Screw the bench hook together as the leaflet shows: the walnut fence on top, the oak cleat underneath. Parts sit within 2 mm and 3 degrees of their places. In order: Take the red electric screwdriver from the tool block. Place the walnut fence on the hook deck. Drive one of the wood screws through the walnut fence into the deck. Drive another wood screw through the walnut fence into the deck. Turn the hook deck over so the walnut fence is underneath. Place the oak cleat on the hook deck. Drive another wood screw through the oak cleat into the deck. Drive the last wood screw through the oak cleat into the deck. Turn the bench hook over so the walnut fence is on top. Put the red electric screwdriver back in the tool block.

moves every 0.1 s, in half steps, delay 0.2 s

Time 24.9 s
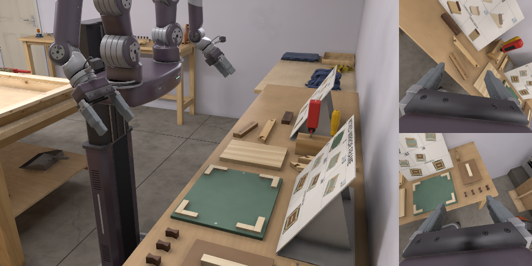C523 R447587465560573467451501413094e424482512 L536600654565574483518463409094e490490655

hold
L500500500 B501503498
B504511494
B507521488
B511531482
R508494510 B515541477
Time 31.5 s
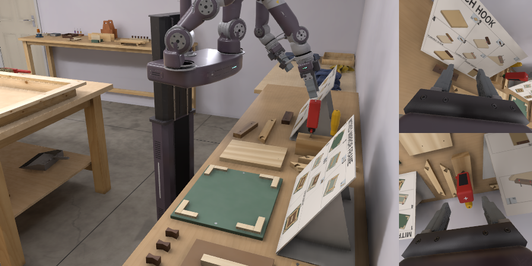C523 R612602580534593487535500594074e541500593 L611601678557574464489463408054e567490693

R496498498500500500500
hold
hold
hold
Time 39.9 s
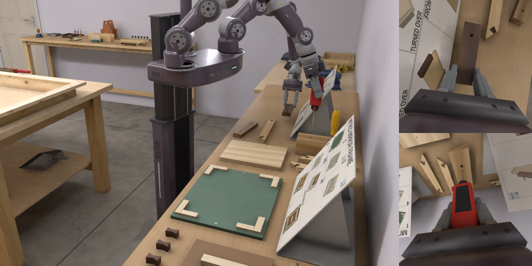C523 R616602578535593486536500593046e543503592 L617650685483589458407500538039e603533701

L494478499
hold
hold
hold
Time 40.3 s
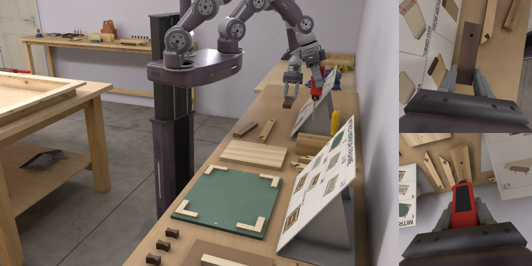C523 R615592578535593487536500593046e539498593 L616640685483589458407500538039e600525700

hold
hold
R493494501
hold
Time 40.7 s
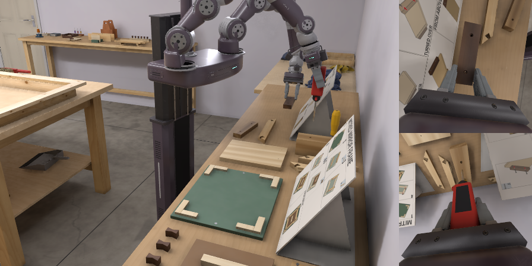C523 R616593578535593486536500593046e539498593 L617640685483589458407500538039e600525700

hold
hold
B500497503
B501490510
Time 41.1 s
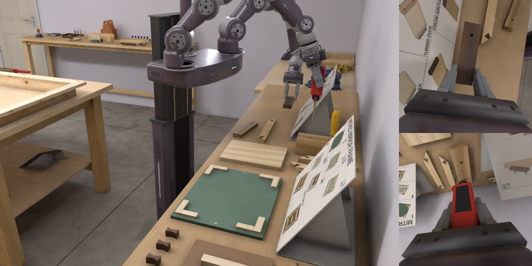C523 R616592578535593486536500593046e539498593 L617640685483589458407500538039e600525700

B503479521
B505467532
B506457541
B507448549
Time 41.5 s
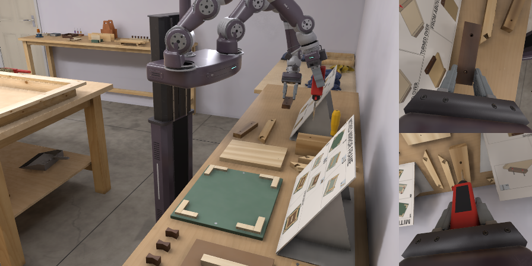C523 R616592579535593487533500594046e539497590 L614640686484589457406500535039e597525699

B509441556
B510437561
B511435564
B511434565
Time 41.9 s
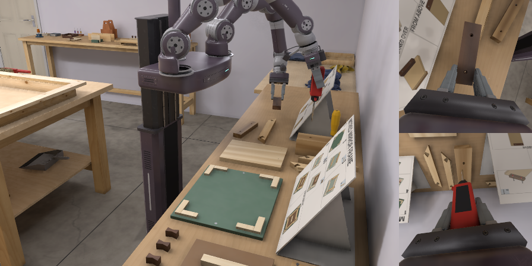C523 R614592576537593493520500598046e536497577 L597640682491589456402500521039e578524693

B511436562
B510438560
B508445554
B507453546
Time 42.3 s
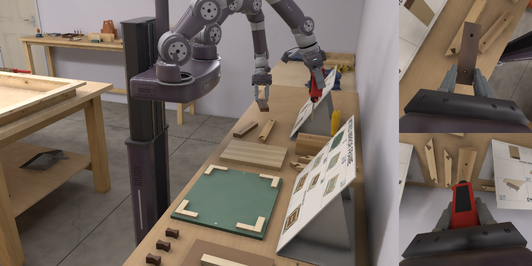C523 R613592574538593501499500600046e537498557 L574640673500589455400500500039e551525679

B506462537
B504472527
B502483517
hold
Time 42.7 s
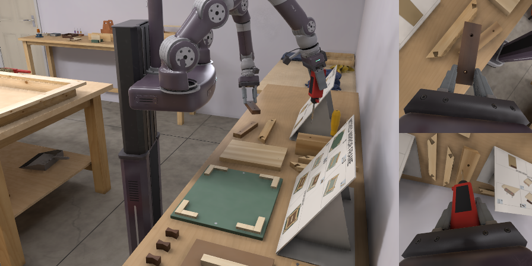C523 R613592572537593505487500599046e539498548 L562640666506589455401500488039e541525671

hold
hold
hold
hold
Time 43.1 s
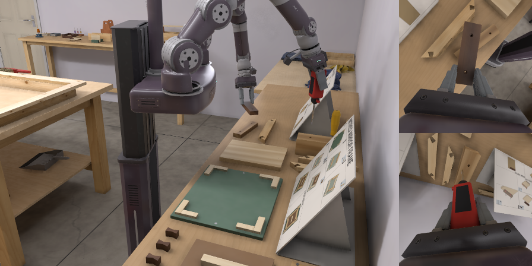C523 R613592572537593506484500599046e540498546 L559640664507589455401500485039e538525669

L499494493500500500500
hold
hold
hold
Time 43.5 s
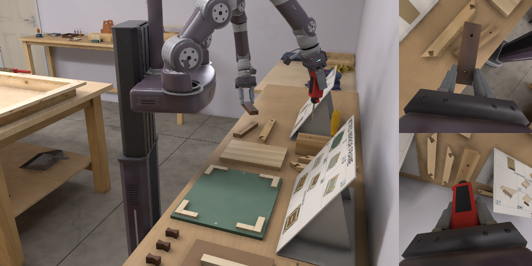C523 R613592572537593506484500599046e540497546 L559640664507589455401500485039e538525669

R477490487500504500500
R457484469500506500500
R435480446500510500500
R423482427500514500500
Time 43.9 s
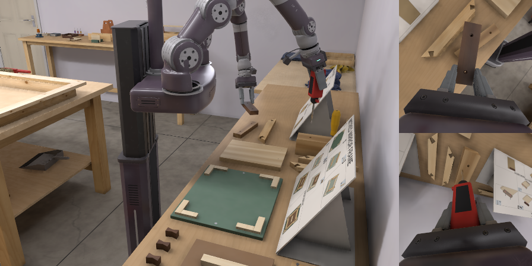C523 R611592571537593506485500599046e539496545 L560640665507589455401500485039e538525669

R423488414500514500500
R428494407499514502500
R435496402499516502500
R440498400497516501500
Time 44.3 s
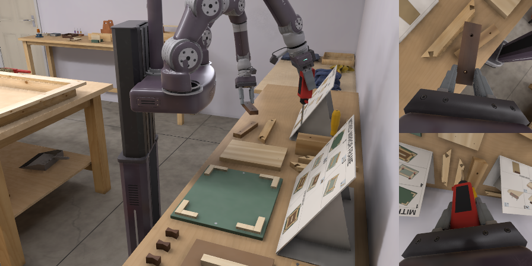C523 R597589558539592503493499600046e528487538 L559640664507589455401500485039e538525669

R442502396497516501500
R444504393497516501500
R448504392497516501500
R450506393497516501500
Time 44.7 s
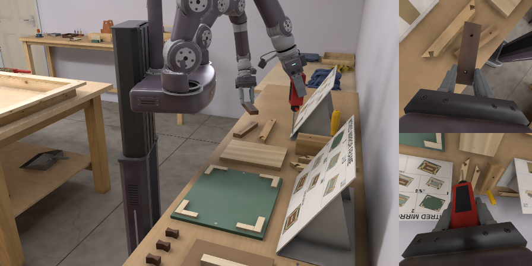C523 R584589537538592499504500600046e519481529 L559640664507589455401500485039e538525669

R451508392498516499500
R454508389498516499500
R457508388497516501500
R460510387499516502500
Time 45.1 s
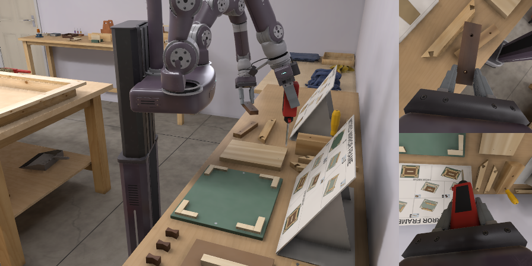C523 R574591516539592494515500599046e513479521 L559640664507589455401500485039e538525669

R461510388497516501500
R462510386497516501500
R465510385498516499500e497510444
R465512385498516499500e497514439
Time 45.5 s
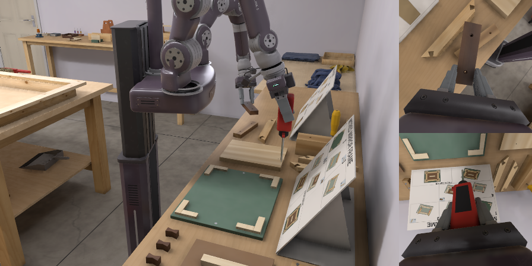C523 R564594490537592489527500596046e514479508 L559640664507589455401500485039e538525669

R468512384497516501500e499518440
R471512385497516501500
R476516385497516501500
R478518384497516501500
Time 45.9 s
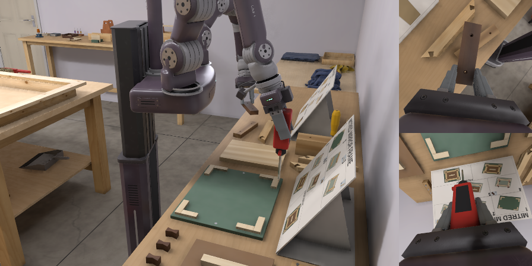C523 R558597469537592486536500593046e514482497 L559640664507589455401500485039e538525669

R483518384498516499500
R487518386498516499500
R494520385498516499500
R502522386497516501500
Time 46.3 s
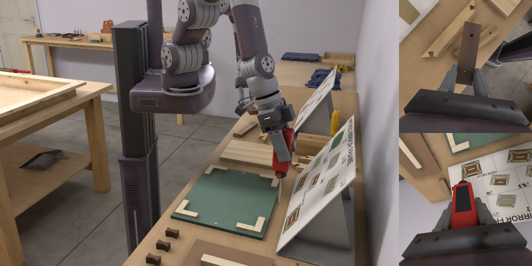C523 R554602446535592482546500589046e514488483 L559640664507589455401500485039e538525669

R515526390497514501500
R527526398498514499500
R531522419498510499500
R530516445498506499500
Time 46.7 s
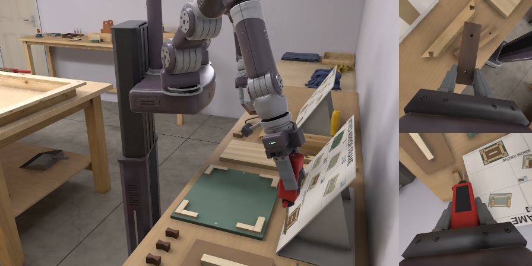C523 R555608423532592478555500583046e516498470 L559640664507589455401500485039e538525669

R517506473
hold
R498494499
hold
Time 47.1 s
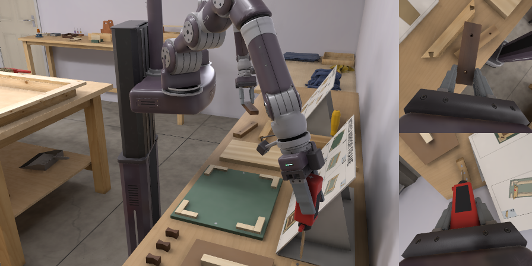C523 R561613410531592477559500581046e519508464 L559640664507589455401500485039e538525669

hold
hold
hold
hold
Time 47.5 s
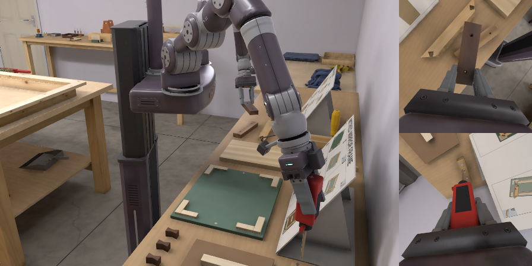C523 R561613410532592476559500580046e519508464 L559640664507589455401500485039e538525669

L497498501
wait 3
R498496504
R500496504
hold
hold
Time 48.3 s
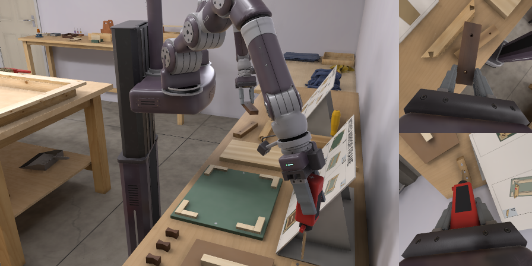C523 R561613410532592476559501580046e519508464 L559640664507589455401500485039e538525669

hold
R490510507
R486522511
R490522508
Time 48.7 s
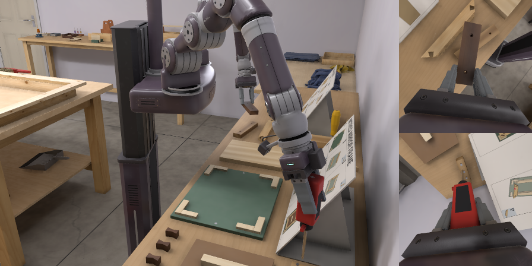C523 R561613410532592476559501581046e520508464 L559640664507589455401500485039e538525669

R494514504
R497512503
R497510501
hold
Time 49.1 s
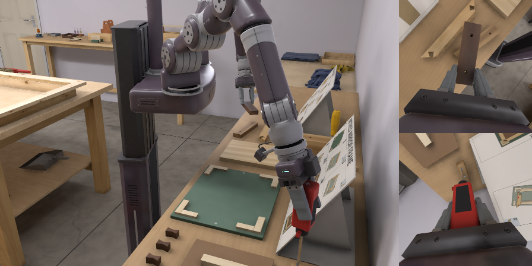C523 R560618412532592476559501580046e520510463 L559640664507589455401500485039e538525669

hold
hold
hold
hold
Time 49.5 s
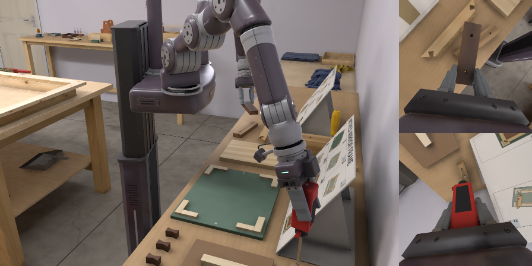C523 R559618412532592476559501581046e520510462 L559640664507589455401500485039e538525669

hold
hold
R497498501
R497488501
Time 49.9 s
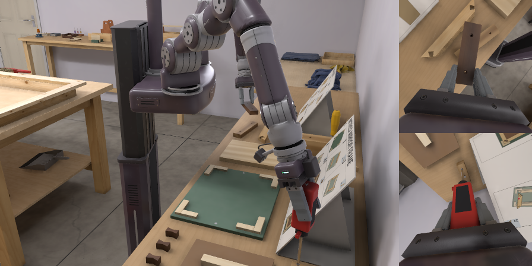C523 R560618412532592476559501581046e520510462 L559640664507589455401500485039e538525669

R499474502
R499462502
R497456503
R497454503
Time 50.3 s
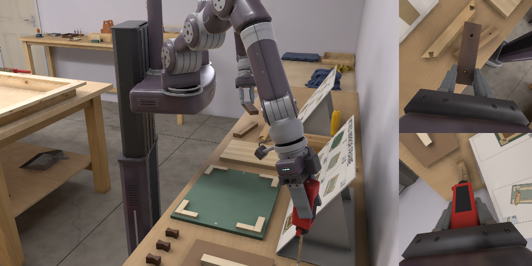C523 R560614412532592476559501580046e519507464 L559640664507589455401500485039e538525669

R497460501
R498468499
R498482499
hold
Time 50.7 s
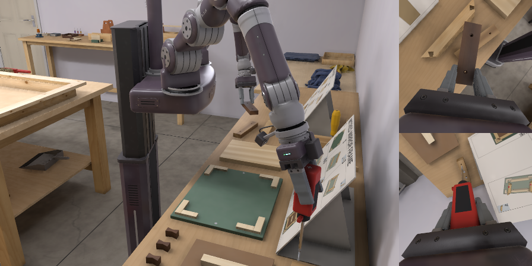C523 R560607412532592476559501580046e518503467 L559640664507589455401500485039e538525669

hold
R486488520 L504500482
R474480541 L510504459
R466476568 L518506433
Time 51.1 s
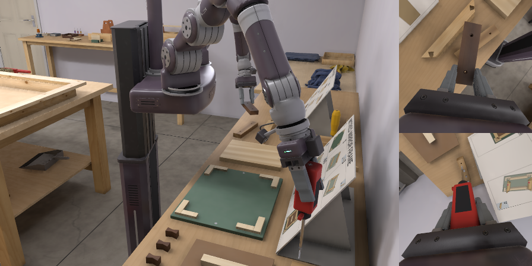C523 R560606412532592476559501580046e517503467 L560640664507589455401500485039e538525669

R467474591500500500500 L522508413
R476474604500496500500 L526508406
R489480610502490501500 L525510403
R501484613502476501500 L524510401498502499500
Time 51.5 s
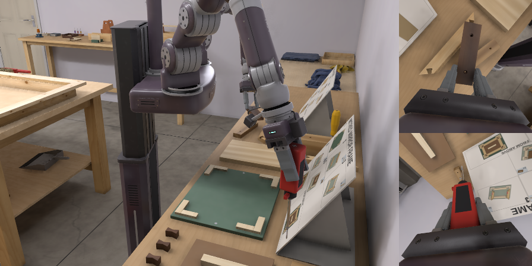C523 R554601427532591475559501580046e514493475 L564642648506589456401500485039e543524661

R513490611502464501500 L522508404498506499500
R521492613502454501500 L521508402498516499500
R525494613501450498500 L521508402499528497500
R530496613501450498500 L519510401496538498500
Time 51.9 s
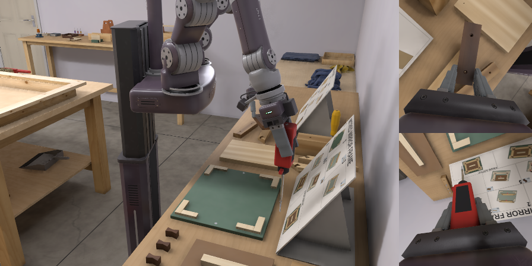C523 R556598450535592482543501590046e513485488 L569644627504589456401499489039e551525648

R532496612502448501500 L517510400496542498500
R534498613502448501500 L517512402498542499500
R535500611503448499500 L516512404498538499500
R535500611503448499500 L516512404498530499500
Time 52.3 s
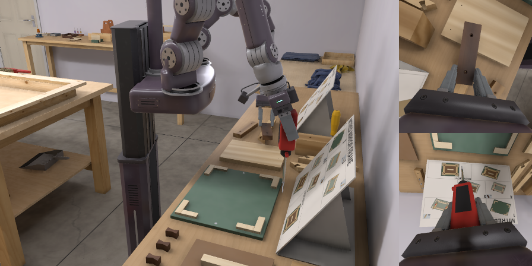C523 R564597476539592498502502600046e515482498 L573647604490589456402499520039e561529627

R534500608501450498500 L515512406498522499500
R533500610501450498500 L512510422
R533500610502448501500 L508508444
R530502611502448501500 L506502472496500498500
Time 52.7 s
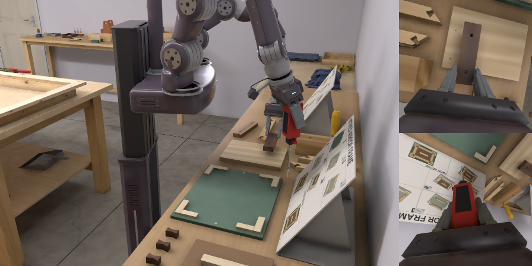C523 R573598499538592512466501594046e521483506 L576650584483589459407499537039e564533611

R528502612501448498500 L502500492
R525500613501450498500
R518500614502448501500
R512500613502448501500
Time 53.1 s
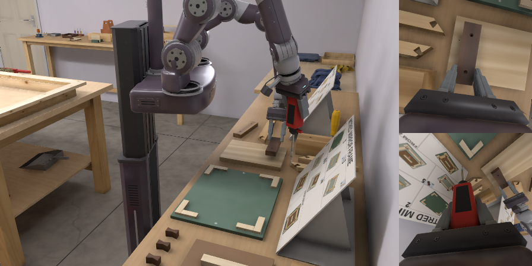C523 R579599522530592525434501575046e528485514 L577651581483589457407500537039e564534608

R504500612501450498500
R490498612501454498500
R476498605502460501500
R472496584502476501500
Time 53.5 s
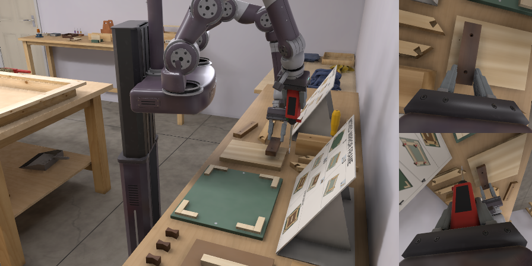C523 R582599542521592533414501551046e532487521 L577651581483589457407500537039e564534608

R473496558503490499500
R481496531
hold
hold
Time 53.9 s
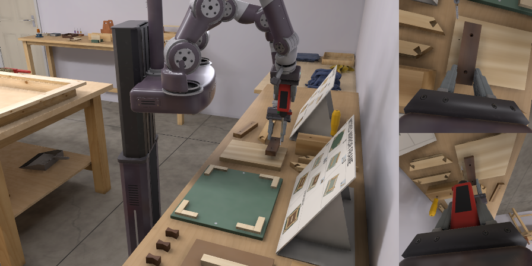C523 R577599559516592537407501537046e531487530 L577651581483589457407500537039e564534608

hold
hold
hold
hold
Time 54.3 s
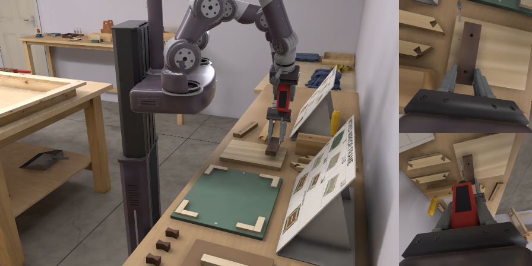C523 R577599559515591537407500537046e532487530 L577651581483589457407500537039e564534608

hold
hold
L500498500
L499498502
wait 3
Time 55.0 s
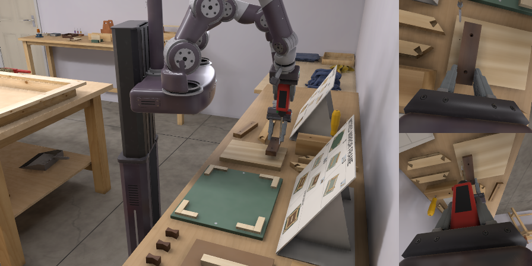C523 R577599559515591537407500537046e532487530 L577651581483589457407500537039e565534609

L504502495
L512506492500502500500
L523510489
R498498499 L528512487
R498508504 L523514489
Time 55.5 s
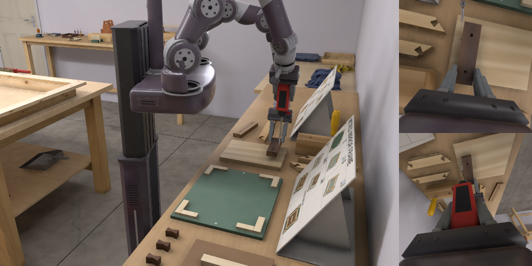C523 R577599559515592537407500537046e532487530 L579652580483589458407500537039e566536608

R500520509 L514516493501500498500
R502524510498500499500 L503512497
R500524509 L500506500
R500518509 L497504501
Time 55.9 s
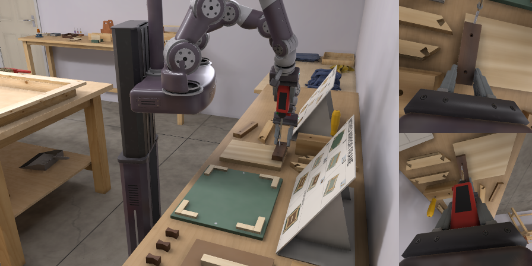C523 R577602560515592537407500537046e534490532 L584656578483589458407500537039e567540606

R499512506500500500500
R499506502
hold
hold
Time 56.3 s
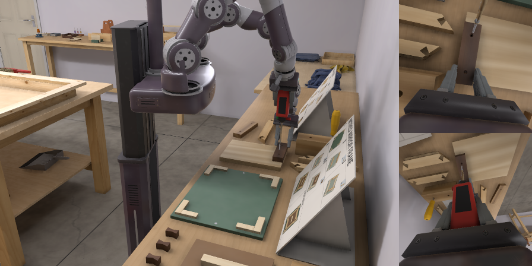C523 R578606562515592537407501537046e537492533 L584656578483589458407500537039e568541606

hold
hold
hold
hold
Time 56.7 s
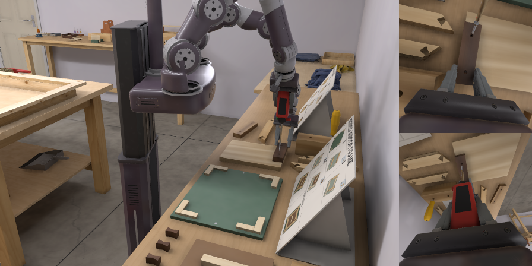C523 R578607562515592537407501537046e537492533 L584656578483589458407500537039e568541606

R497508497
R496518494
R496520494
R496514498
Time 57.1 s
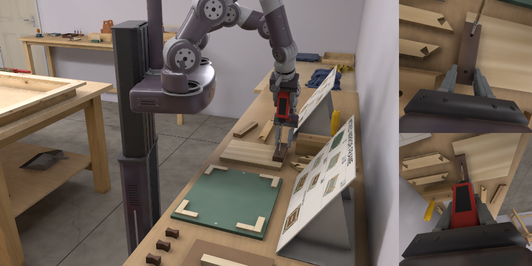C523 R578607561515592537407501537046e538493533 L584656578483589458407500537039e568541606

R496506500
R497500501
hold
hold
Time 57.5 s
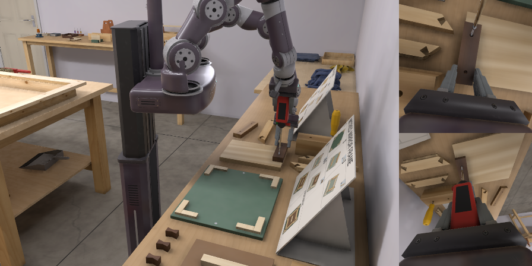C523 R577611561515592537407501537046e540495533 L584656578483589458407500537039e568541606

R498506499
R496516498
R496518500
R496514500
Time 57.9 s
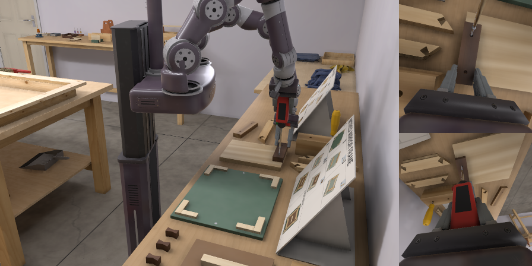C523 R578612561515592537407501537046e541496534 L584656578483589458407500537039e568541606

R497510501
R498508499
R498508499
R496512498
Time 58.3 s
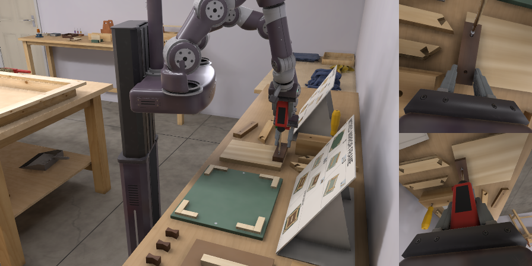C523 R578615561515592537407501537046e542498534 L584656578483589458407500537039e568541606

hold
hold
hold
R497514501
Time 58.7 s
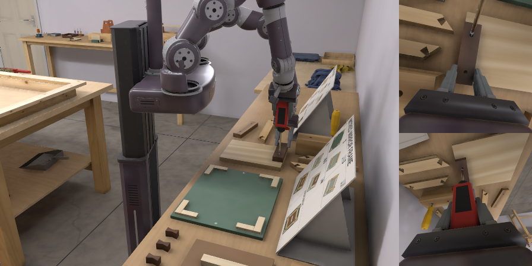C523 R577616561516592537407501537046e542499534 L584656578483589458407500537039e568541606

hold
hold
hold
R500512500
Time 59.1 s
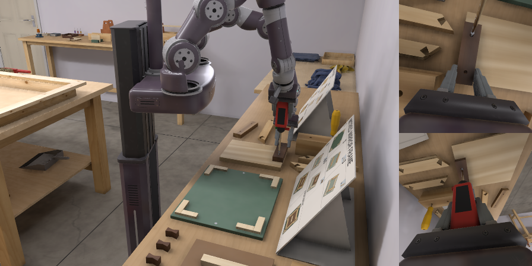C523 R577616561515592537407501536046e543499534 L584656578483589458407500537039e568541606

hold
hold
hold
hold
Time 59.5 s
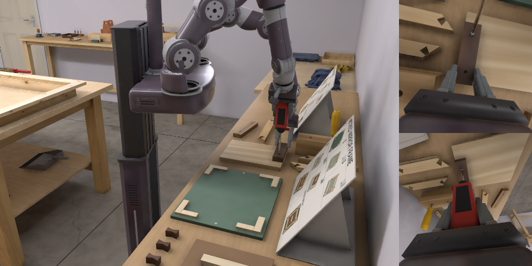C523 R577616561515592537407501536046e543499534 L584656578483589458407500537039e568541606

hold
hold
hold
hold
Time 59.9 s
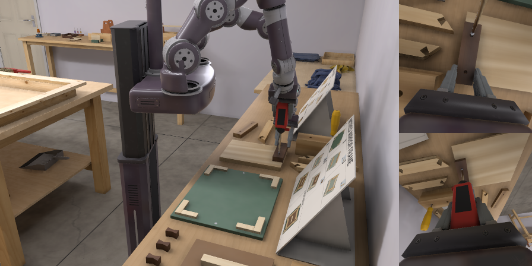C523 R577616561515592537407501536046e543499534 L584656578483589458407500537039e568541606

hold
hold
hold
hold
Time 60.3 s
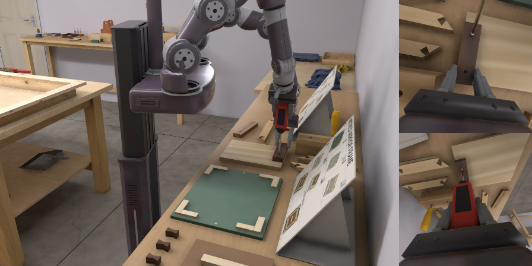C523 R577617561515592537407500536046e543499534 L584656578483589458407500537039e568541606

hold
hold
R498506499
hold
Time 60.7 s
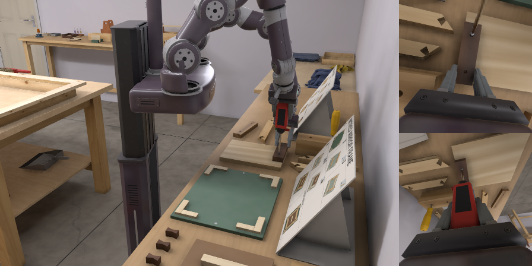C523 R577617561515592537407500536046e543499534 L584656578483589458407500537039e568541606

hold
R500508500
hold
R498510499
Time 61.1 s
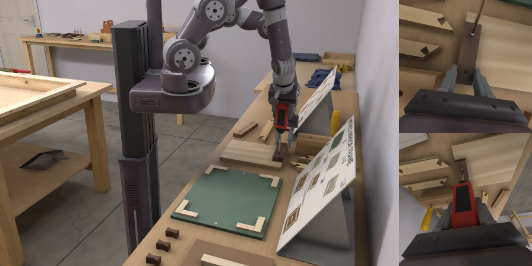C523 R577617561515592537407501536046e543500534 L584656578483589458407500537039e568541606

hold
hold
R500512500
hold
